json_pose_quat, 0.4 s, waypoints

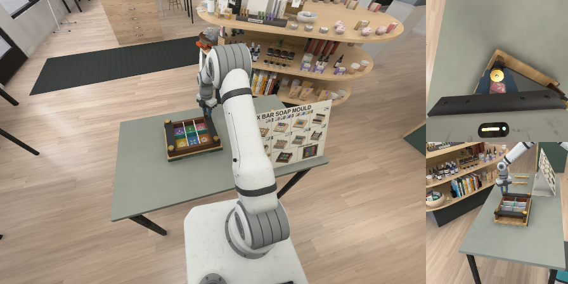R 684 46 910, 0 0 -100, -78 -62 0, 26. Base. Camera -4 137 1563, 59 -11 -80, -18 -98 0
{"arm": {"position": [0.684, 0.046, 0.910], "rotation": [0.002, 0.900, -0.436, 0.000], "gripper": 0.026}, "base": [0.000, 0.000, 0.000]}

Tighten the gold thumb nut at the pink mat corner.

{"arm": {"position": [0.684, 0.047, 0.910], "rotation": [0.002, 0.880, -0.475, 0.000], "gripper": 0.017}}
